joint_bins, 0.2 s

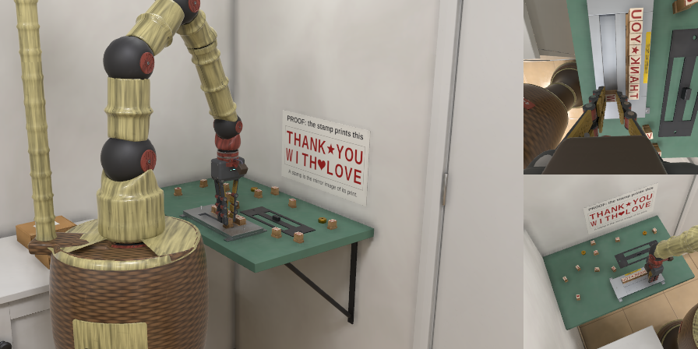R joints 26 4 41 107 1 28 -67, 420 -187 51, -1 1 -100, 65 -76 -1, 21. Torso joints 257. Camera -1448 -416 723, 96 7 -28, 7 -100 1

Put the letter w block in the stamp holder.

128 130 129 127 128 126 128 20 128
